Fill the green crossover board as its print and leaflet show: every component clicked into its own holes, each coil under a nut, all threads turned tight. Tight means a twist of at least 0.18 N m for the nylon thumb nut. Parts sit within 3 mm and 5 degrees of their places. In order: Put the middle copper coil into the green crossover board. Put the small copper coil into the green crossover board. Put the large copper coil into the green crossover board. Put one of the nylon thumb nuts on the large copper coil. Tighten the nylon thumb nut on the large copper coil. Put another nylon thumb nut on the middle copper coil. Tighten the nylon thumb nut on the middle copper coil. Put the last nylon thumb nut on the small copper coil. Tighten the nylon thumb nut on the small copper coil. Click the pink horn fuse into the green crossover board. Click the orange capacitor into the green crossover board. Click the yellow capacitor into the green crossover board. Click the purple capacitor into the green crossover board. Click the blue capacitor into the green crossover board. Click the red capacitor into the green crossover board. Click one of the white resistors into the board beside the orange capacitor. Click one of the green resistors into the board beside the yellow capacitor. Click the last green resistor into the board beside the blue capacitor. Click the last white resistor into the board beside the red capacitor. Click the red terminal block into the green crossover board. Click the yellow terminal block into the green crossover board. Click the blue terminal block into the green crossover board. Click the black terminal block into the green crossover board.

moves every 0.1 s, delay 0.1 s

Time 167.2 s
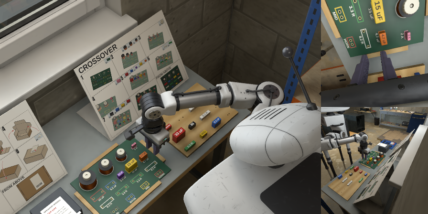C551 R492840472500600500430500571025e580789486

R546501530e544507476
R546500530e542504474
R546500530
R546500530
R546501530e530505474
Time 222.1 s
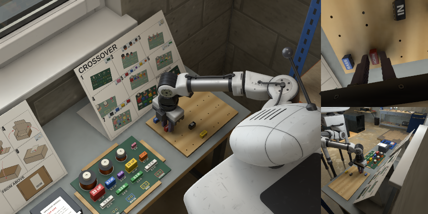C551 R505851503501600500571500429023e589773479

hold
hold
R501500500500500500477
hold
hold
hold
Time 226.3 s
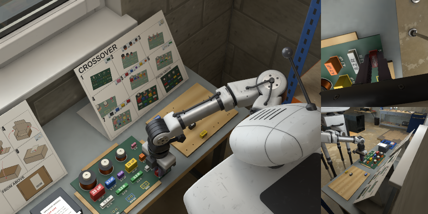C551 R497853458501600500571499429013e580771482

R500498500500500500508
hold
hold
hold
hold
R500494500
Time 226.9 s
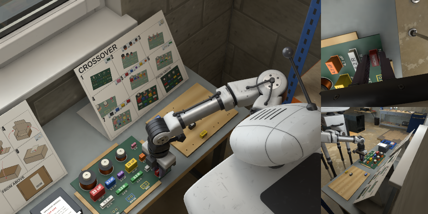C551 R497853458501600500571499429021e580771482

R500483500500499500500
R504477503500492500500
R509478508500481500503
R514484514500470500500
R517491517500461500500e525512491
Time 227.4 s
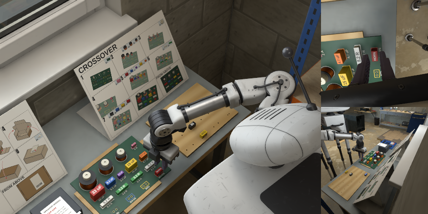C551 R500844461501600501583500444022e585769479

R518496518500457500500e525516491
R519499519500456499500e524518492
R520500519500455499500e523518491
R520501519500455499500e520518491
R519501519500455500500e520518490
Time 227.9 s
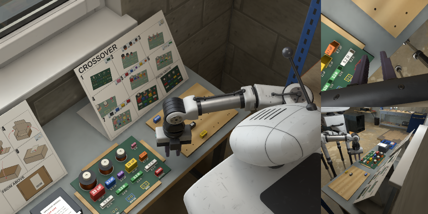C551 R510842470501600500598499520024e598778475

R519500519500455500500e519516489
R520500518500455499500e516515490
R520500518501455499500e514515490
R519500519500455499500e515513490
R519500519500455500500e512514490
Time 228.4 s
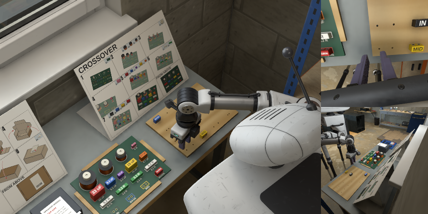C551 R520842480501600500552500585024e608787469

R519500519500456500500e514512489
R520501519500456499500e512510490
R519501519501455499500e510510491
R519501518500455500500e509510491
R518501517500459500500
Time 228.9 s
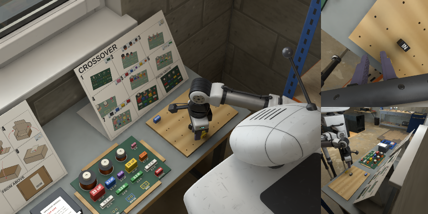C551 R530842490501600500473500596024e614793463

R515501514500466500500
R511503510501475499500
R507507507501483499500
R504509504500490500500
R502508502
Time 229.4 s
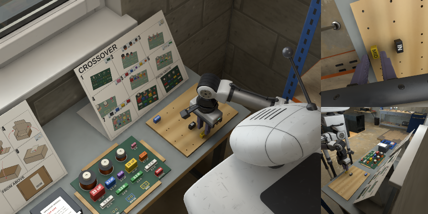C551 R536844496501600500432501573024e617798460

R500505500
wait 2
R500500500
hold
R500504500
R500510501
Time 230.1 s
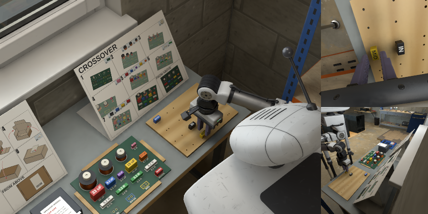C551 R537846496501600500430501571024e618799460

R501514501e502504498
R501514500
R500510499
R499505500
hold
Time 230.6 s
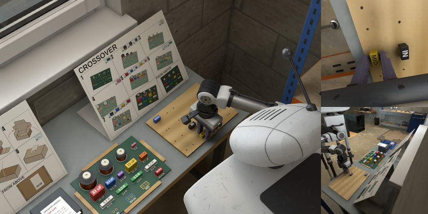C551 R537852496501600500430501571024e618802460

hold
R500500500500500500476
hold
hold
hold
hold
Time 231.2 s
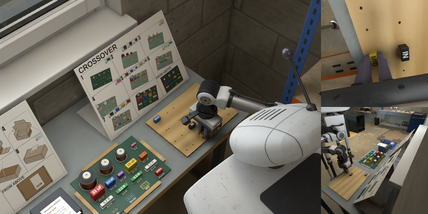C551 R536852496501600500430501571013e618802460

hold
R500495499
R498486498
R491481491
R479483480
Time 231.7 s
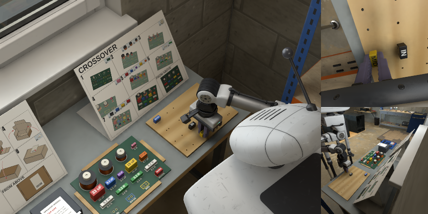C551 R536849496501600500430500571013e618801460

R469488470e484489517
R464494465e479489521
R462498463
R461500462
R460500462
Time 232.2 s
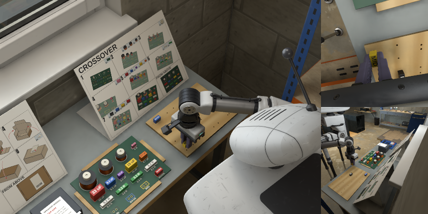C551 R519844479501600500430501571013e609796469

R460500462e461491528
R461500461
R461500461
R462501463
R464501465e448492519
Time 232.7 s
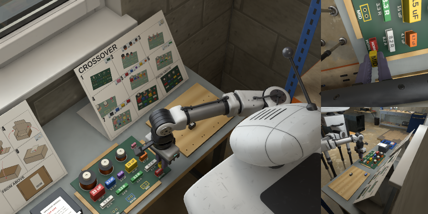C551 R500845461501600501430500571013e586792484

R470502471
R478504478
R487508487
R494513494
R498514499
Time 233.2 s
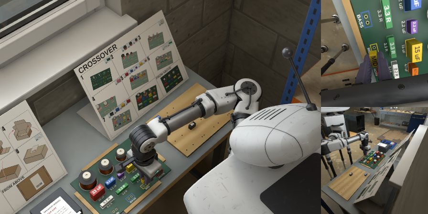C551 R486847447501600500430501571013e564790491

R500510500
R500505500
R500502500
hold
hold
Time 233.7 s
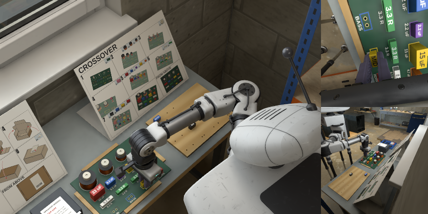C551 R486851447501600500430500571013e564793491

hold
R500501501500499500500
R500503501
R500505501
R500506500
R500508500
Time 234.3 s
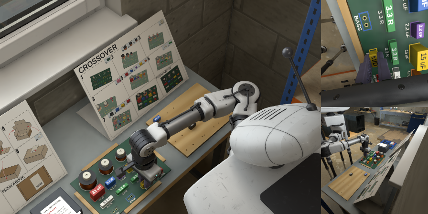C551 R486853447501600500429500571013e564794491

R501511500
R501513500
R501514500
R501511500
R501507500
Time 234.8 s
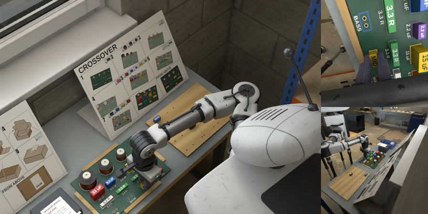C551 R486854447500600501429500570013e564795491

R501503500e502496500
R501498500e501496500
Re500499500
R500497500
hold
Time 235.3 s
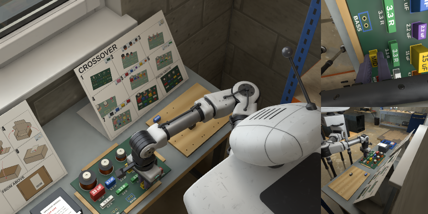C551 R486854447501600500429500570013e564794491

hold
R501498500500500500510
R501498500500500500508
hold
R500499500
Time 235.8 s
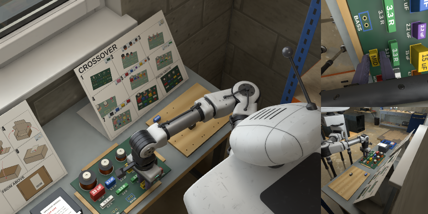C551 R486853447501600500429500570021e564794491

R500499500
R500489501
R500479503
R501476513
R504479526
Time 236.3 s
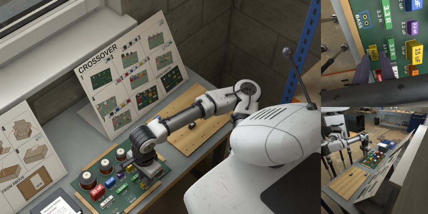C551 R486848448501600500429500570021e564792491

R506488540e526496494
R507496550500500500503
R508499556
R508500556
R508501556e515503495
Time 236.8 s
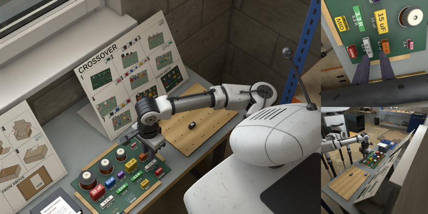C551 R489842472501600500429501570021e576791488

R509501556e510501496
R508500556e508500497
R508500555
R507501551
R506502545
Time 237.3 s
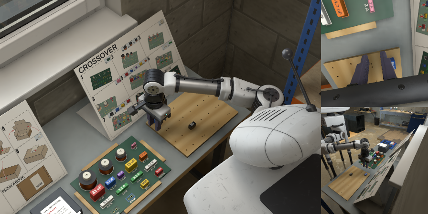C551 R494842501501600499429501570024e581793486

R504506532
R502509518
R500509507
R500507502
hold
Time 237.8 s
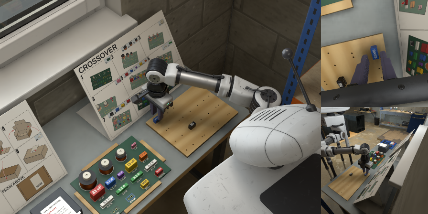C551 R495846513501600500429501570024e580795487

R500501500
hold
hold
R499507500500501500500e500498500
R499513500
R500515500
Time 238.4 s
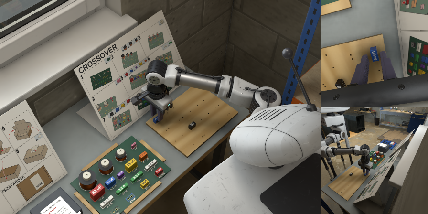C551 R495848513501600500430501571024e580796487

R500513499
R500508499
R500503500
hold
R500500500500500500476
hold
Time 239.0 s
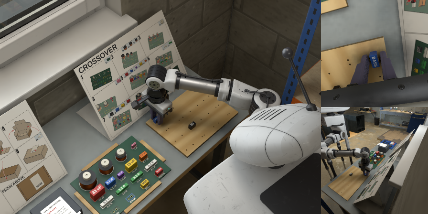C551 R495853513501600500430501571024e580798487

hold
hold
hold
hold
R500498500
R500489499
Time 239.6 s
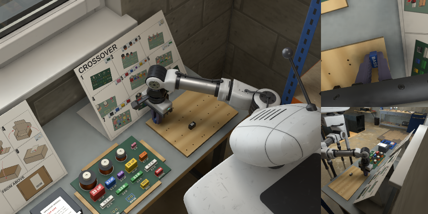C551 R495853513501600500430501571013e580798487

R499480495
R495477482
R491480468
R488488457e496491501
R486494451e493492502
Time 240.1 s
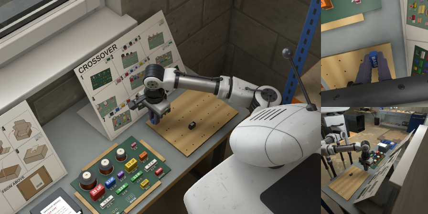C551 R492843504501600500430500571013e580794487

R486498448e490495503
R486500447e487498504
R485500447e483497505
R485500447
R485500447
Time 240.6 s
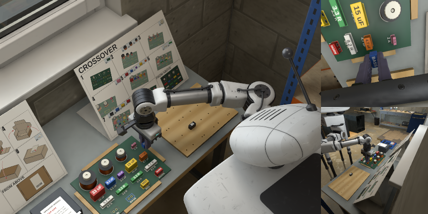C551 R485842476501600501430500571013e574791488

R485500447
R486500447e467495506
R486500448e464492505
R487502451e461493503
R488504457e464496502
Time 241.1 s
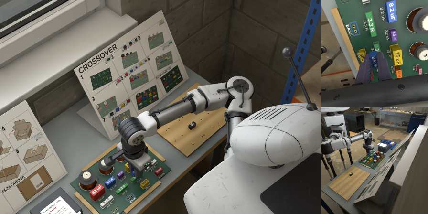C551 R478842448501600501430500571013e558789491

R491507467
R494509478
R497514489
R499517496
R500514500
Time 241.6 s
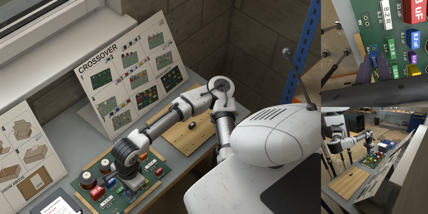C551 R474848436501600500430500571013e544789492

R500508500
R500503500
hold
hold
R500502500500499500500
R500504500
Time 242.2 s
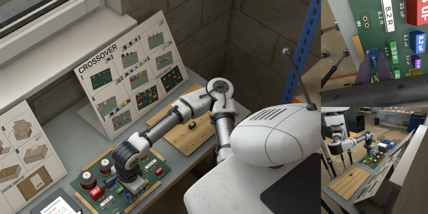C551 R474851435501600500430500571013e544791492

R500506500
R500506500
R500508500
R500511501
R500513501
